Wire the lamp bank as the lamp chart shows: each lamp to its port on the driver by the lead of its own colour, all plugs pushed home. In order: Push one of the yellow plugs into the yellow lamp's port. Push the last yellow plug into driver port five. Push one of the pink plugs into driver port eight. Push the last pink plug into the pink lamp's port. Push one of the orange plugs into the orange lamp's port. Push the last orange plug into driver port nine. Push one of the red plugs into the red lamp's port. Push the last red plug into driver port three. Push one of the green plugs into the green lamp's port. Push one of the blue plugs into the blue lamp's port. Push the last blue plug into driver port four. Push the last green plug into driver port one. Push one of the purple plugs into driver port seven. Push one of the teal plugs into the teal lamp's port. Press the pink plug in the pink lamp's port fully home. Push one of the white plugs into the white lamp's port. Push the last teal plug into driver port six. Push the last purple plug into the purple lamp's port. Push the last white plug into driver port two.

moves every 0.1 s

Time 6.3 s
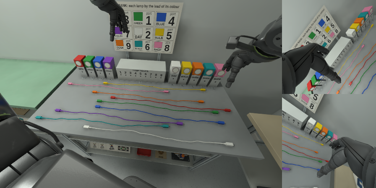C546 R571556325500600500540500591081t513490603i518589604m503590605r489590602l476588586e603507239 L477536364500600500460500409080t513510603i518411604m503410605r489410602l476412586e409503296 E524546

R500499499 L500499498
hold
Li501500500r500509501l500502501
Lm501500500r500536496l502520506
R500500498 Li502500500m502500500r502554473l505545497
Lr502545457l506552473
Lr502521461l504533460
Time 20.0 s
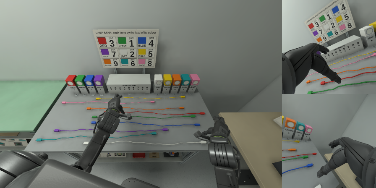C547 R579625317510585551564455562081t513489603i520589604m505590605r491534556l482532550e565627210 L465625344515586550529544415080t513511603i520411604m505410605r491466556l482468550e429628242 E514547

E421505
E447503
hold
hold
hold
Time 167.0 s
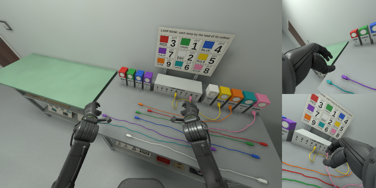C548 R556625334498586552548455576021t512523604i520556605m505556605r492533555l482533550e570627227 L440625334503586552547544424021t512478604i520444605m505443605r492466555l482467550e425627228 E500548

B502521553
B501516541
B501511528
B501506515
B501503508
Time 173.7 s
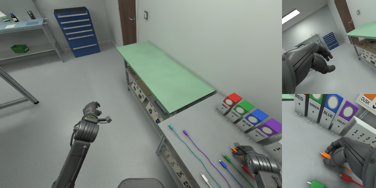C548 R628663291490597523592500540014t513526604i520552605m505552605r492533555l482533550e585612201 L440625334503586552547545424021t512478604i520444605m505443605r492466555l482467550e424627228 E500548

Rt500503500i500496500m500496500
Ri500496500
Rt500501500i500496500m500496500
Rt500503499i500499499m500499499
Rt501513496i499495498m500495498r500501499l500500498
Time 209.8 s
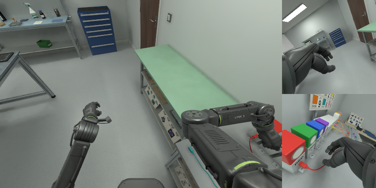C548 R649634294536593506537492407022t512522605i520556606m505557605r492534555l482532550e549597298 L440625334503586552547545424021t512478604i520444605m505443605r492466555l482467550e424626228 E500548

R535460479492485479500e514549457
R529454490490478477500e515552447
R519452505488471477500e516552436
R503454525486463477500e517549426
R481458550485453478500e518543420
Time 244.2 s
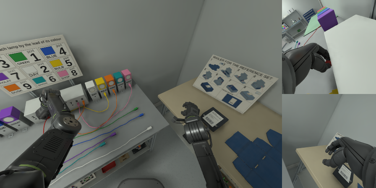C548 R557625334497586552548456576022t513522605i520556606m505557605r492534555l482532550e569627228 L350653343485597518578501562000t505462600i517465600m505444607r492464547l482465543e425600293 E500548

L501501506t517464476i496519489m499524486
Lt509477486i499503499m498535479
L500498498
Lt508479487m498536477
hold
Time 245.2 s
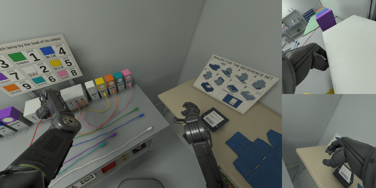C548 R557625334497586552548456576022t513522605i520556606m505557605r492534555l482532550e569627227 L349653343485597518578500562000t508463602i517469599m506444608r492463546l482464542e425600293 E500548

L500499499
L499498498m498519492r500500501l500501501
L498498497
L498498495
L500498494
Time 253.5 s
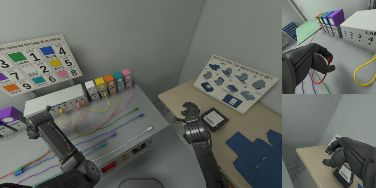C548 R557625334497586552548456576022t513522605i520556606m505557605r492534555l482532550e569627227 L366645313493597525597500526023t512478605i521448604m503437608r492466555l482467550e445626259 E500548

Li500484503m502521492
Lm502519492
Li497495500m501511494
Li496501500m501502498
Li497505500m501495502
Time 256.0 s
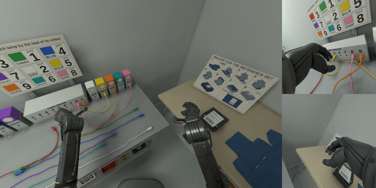C548 R557625334497586552548456576022t513522605i520556606m505557605r492534555l482532550e569627227 L398634334476584548586542469021t513478605i520443605m506444605r492466555l482467550e432629232 E500548

L555488508501525504500e482496487
L556487505500525504500e488496489
L557486501499525503500e494498490
L556487497498525502500e496498491
L555487494498525502500e493498493
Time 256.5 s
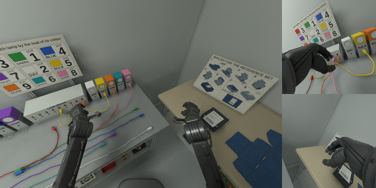C548 R557625334497586552548456576022t513522605i520556606m505557605r492534555l482532550e569627227 L421629336490584554568546442021t513478605i520443605m506444605r492466555l482467550e428627228 E500548

L552487493497524502500e490497496
L544489493497520501500e489497500
L534491495498515501500
L520495496499510500500
L510497498
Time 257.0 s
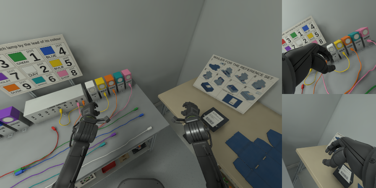C548 R557625334497586552548456576022t513522605i520556606m505557605r492534555l482532550e569627227 L438625334502585552549545425021t513478605i520443605m506444605r492466555l482467550e425627227 E500548

hold
hold
L500499499500500500500
hold
B499502503
B498507513
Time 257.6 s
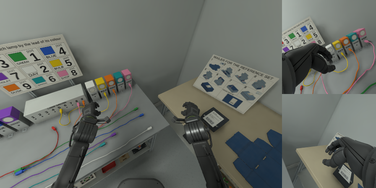C548 R556625334497586552548456576022t513522605i520556606m505557605r492534555l482532550e569627227 L439625334503585552548544424021t513478605i520443605m506444605r492466555l482467550e424626227 E500548

B496515528
B493522542
B491528554
L496500498 B489534563
B488537570
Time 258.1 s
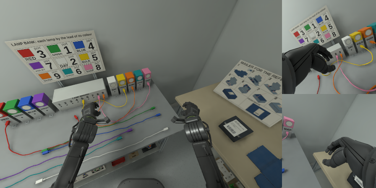C548 R556625334497586552548456576022t513522605i520556606m505557605r492534555l482532550e569627227 L439625333503585552548544424021t513478605i520443605m506444605r492466555l482467550e424626227 E500548

B487539574
B487539574
B487538571
B488534566
B490530557
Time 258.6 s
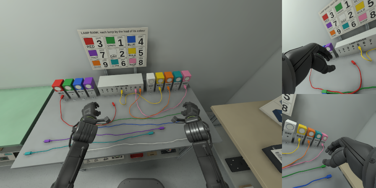C548 R557625334498586552548456576022t513522605i520556606m505557605r492534555l482532550e570627227 L440625334503585552548544424021t513478605i520443605m506444605r492466555l482467550e425626227 E500548

B492524545
B495517532
B498509518
B500505509
B502508513
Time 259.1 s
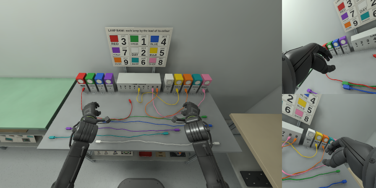C548 R557625334498586552548456576022t513522605i520556606m505557605r492534555l482532550e570627227 L440625334503585552548544424021t513478605i520443605m506444605r492466555l482467550e425627228 E500548

B504515527
B505524542
B507532555
B508538564
B508541571
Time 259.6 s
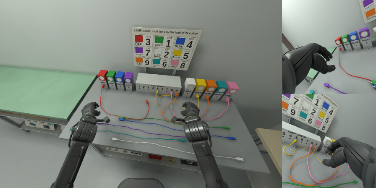C548 R556625334497586552548456576022t513522605i520556606m505557605r492534555l482532550e569627227 L439625334503585552548544424021t513478605i520443605m506444605r492466555l482467550e424626227 E500548

B508543574
B508542574
B508540570
B507537563
B506531554
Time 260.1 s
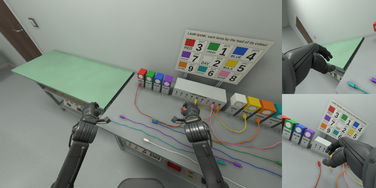C548 R557625334498586552548456576022t513522605i520556606m505557605r492534555l482532550e570627227 L439625333503585552548544424021t513478605i520443605m506444605r492466555l482467550e425626227 E500548

B505524542
B504515527
B502507512
B503504509
B507507518
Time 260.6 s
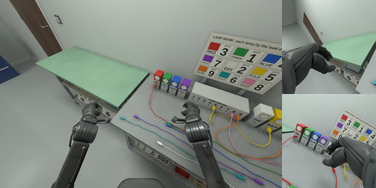C548 R557625334497586552548456576022t513522605i520556606m505557605r492534555l482532550e569627227 L440625334503585552548545424021t513478605i520443605m506444605r492466555l482467550e425627227 E500548

B513513532
B518518546
B522523558
B524527566
B526530572
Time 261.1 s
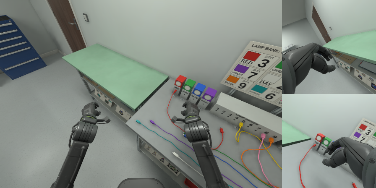C548 R556625334497586552548456576022t513522605i520556606m505557605r492534555l482532550e569627227 L439625334503585552548544424021t513478605i520443605m506444605r492466555l482467550e424626227 E500548

B527531575
B527531574
B526529570
B523526564
B520522554
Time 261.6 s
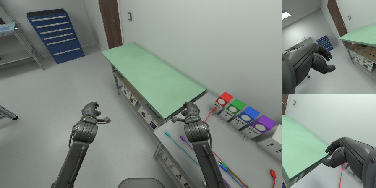C548 R557625334498586551548456576022t513522605i520556606m505557605r492534555l482532550e570627226 L439625333503585552548544424021t513478605i520443605m506444605r492466555l482467550e425626226 E500548

B516517542
B511512529
B505506515
hold
hold
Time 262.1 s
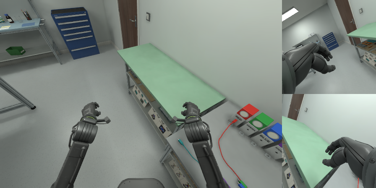C548 R557625334498586552548456576022t513522605i520556606m505557605r492534555l482532550e570627226 L440625333503585552548544424021t513478605i520443605m506444605r492466555l482467550e425626226 E500548

hold
hold
hold
hold
hold
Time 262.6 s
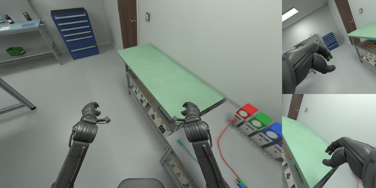C548 R557625334497586552548456576022t513522605i520556606m505557605r492534555l482532550e569627227 L439625334503585552548544424021t513478605i520443605m506444605r492466555l482467550e425626227 E500548

hold
R512501491500504501500
R524503483499508503500
R539505472499514504500
R550507465498517505500
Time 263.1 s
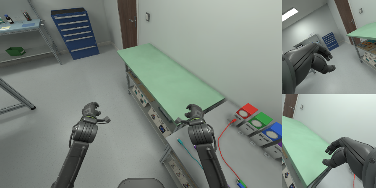C548 R563626330499586551555458572022t513522605i520556606m505557605r492534555l482532550e570626222 L439625334503585552548544424021t513478605i520443605m506444605r492466555l482467550e424626227 E500548

R556508460498520506500e502490461
R559509459498521506500
R560508458498521506500
R560508458498521506500
R559508458497521506500
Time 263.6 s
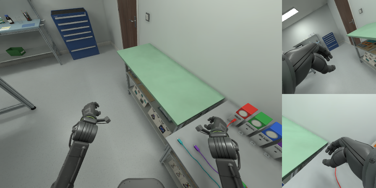C548 R587629314505587548576465555022t513522605i520556606m505557605r492534555l482532550e570622207 L439625334503585552548544424021t513478605i520443605m506444605r492466555l482467550e424626227 E500548

R559509457497522506500e498488474
R558509456497522506500e499488477
R557509454498522506500e501487478
R556509453498522506500e504487478
R554509451497523506500e509484478
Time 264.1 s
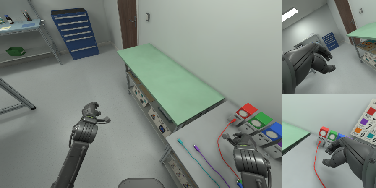C548 R611633296510590543592475531022t513522605i520556606m505557605r492534555l482532550e570616197 L439625334503585552548544424021t513478605i520443605m506444605r492466555l482467550e424626227 E500548

R553509450497523506500e508484480
R552509449497523506500e504486483
R551509447497523506500e500489486
R549509446497523507500e499492489
R547509445497523507500e500493491
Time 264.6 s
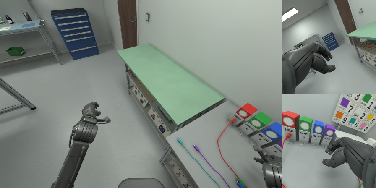C548 R632637275514592536599485501022t513522605i520556606m505557605r492534555l482532550e572611190 L439625334503585552548545424021t513478605i520443605m506444605r492466555l482467550e424626227 E500548

R546509444497523507500e501494493
R545509442497523506500e503494494
R544509442498523506500e505495496
R544510442497523507500e508495498
R543510442497522507500e511495500
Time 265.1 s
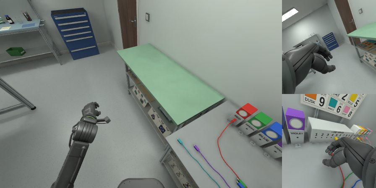C548 R651641252515595529595494471022t513522605i520556606m505557605r492534555l482532550e574608187 L439625334503585552548544424021t513478605i520443605m506444605r492466555l482467550e424626228 E500548

R541513445497521506500e513496503
R537517451498519505500e513499505
R526521464498515504500e509502506
R515522479
R506519490
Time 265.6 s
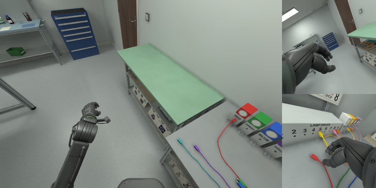C548 R664648234513596523586500449022t513522605i520556606m505557605r492534555l482532550e578607189 L439624334503585552548545424021t513478605i520443605m506444605r492466555l482467550e424626228 E500548

R502513496
hold
hold
R499501500
hold
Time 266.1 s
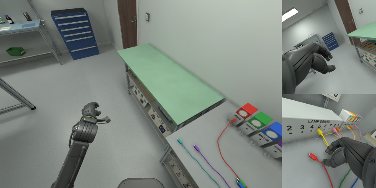C548 R665651233514597522586500448022t513522605i520556606m505557605r492534555l482532550e578608189 L439624334503585552548545424021t513478605i520443605m506444605r492466555l482467550e424626228 E500548

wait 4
R498500500
hold
hold
R499499501
hold
hold
hold
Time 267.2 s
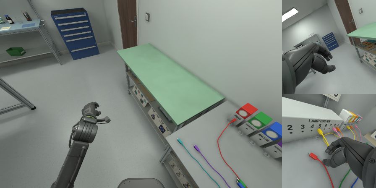C548 R665651233514597522586500448022t513522605i520556606m505557605r492534555l482532550e577608190 L439624334503585552548545424021t513478605i520443605m506444605r492466555l482467550e424626228 E500548

R503505507500502500500
R507512514500504500500
R511521521501506500500
R512525523500507500500
R509525518
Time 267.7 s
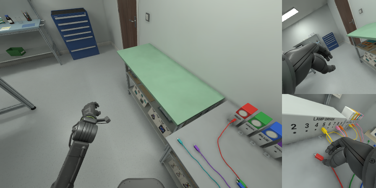C548 R668657238514597522582500443022t513522605i520556606m505557605r492534555l482532550e581612197 L439624334503585552548545424021t513478605i520443605m506444605r492466555l482467550e424626228 E500548

R505520510
R501512504
hold
hold
hold
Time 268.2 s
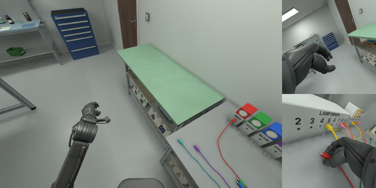C548 R669663241515597521581500442022t513522605i520556606m505557605r492534555l482532550e582614201 L439624334503585552548545424021t513478605i520443605m506444605r492466555l482467550e424626228 E500548

Rt500503500i500496500m500498501
Rt500505500i500494500m500496501
Rt500505500i500494500m500495500
Rt500505500i500493500m500494500
Rt500505500i500493500m500494500
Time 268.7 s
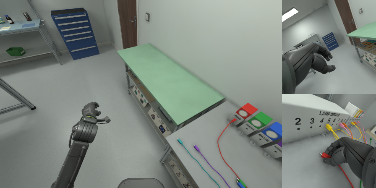C548 R669662241515597521581500442012t513527605i520550606m505552605r492534555l482532550e582614201 L439624334503585552548545424021t513478605i520443605m506444605r492466555l482467550e424626228 E500548

Rt500500499i500498499m500495500
R499501500t500506498i499495498m500498499
Rt502516494i498492496m499495496r500500498l500501498
Rt503526490i498488495m499491495l501500498
Rt504527489i497486495m499490495r500500497
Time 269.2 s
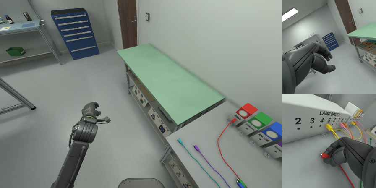C548 R669663241515597521581500442008t512528604i520548605m505549604r492534554l482533549e582614201 L439624334503585552548545424021t513478605i520443605m506444605r492466555l482467550e424626228 E500548

Rl501501498
Rt504525489i497486494m500489495r500500498l501500498
Rr500500498
Rr500500498l500500498
Rt503522491i497487495m498490496r500500498
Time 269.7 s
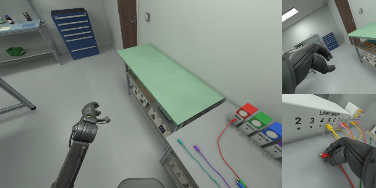C548 R669663241515597521581500442007t512529604i521548606m507549605r492534551l483533546e582614201 L439624334503585552548545424021t513478605i520443605m506444605r492466555l482467550e424626228 E500548

Rt503519493i497489496m498492497r500500498l500500498
Rt503520492m498491496r500500498l500500498
R500494499t504524490i496487494m499489495r500501498l500501498
R500484499t504525489i496486494e503494494
R500471498500501499500e504492491
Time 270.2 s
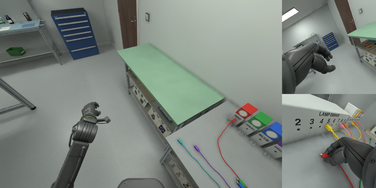C548 R669661241515597521581500442007t512529604i519548606m505549605r492534548l482534543e582613200 L439624334503585552548545424021t513478605i520443605m506444605r492466555l482467550e424626228 E500548

R499461496499502498500i498485494r499501499l500501499e504491490
R498462491497506496500t503522490i499486494m500491495e501494492
R498470485494510493500t503525489i499485494m500490495e498498495
R500479481493514490500r500501500e482521521
R499490479492516490500e467539549
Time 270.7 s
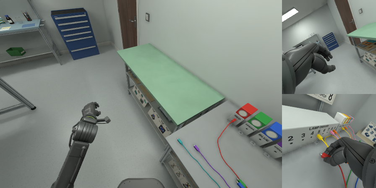C548 R669648237524596514575491434007t512529604i521548606m505549605r491535547l482535542e581613199 L439625334503585552548545424021t513478605i520443605m506444605r492466555l482467550e424626228 E500548

R497496484494519492500e465545570
R496501495496520497500e474537588
R498503509501520502500e488524597
R502505523506518506500e501510601
R505505530510514508500e509498590
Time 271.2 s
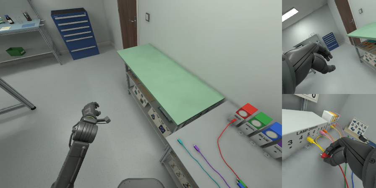C548 R670647235529595505555488417007t512529604i521547606m505549605r491536547l482535542e573626232 L439625334503585552548544424021t513478605i520443605m506444605r492466555l482467550e424626227 E500548

R506504529510510508500e512491570
R504502522508506506500e510490547
R502501512t504522491i496487495m499490495
Rt504520492i496489495m499491495
R500499501t504518493m499492496
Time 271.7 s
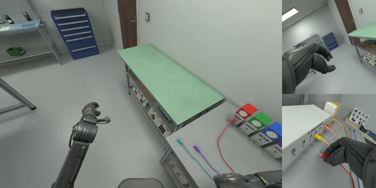C548 R671649243523597513548500412007t512529604i520548606m505549605r491536547l482535542e576624251 L439625334503585552548544424021t513478605i520443605m506444605r492466555l482467550e424626227 E500548

Ri498489496
Rm500493497
hold
hold
hold
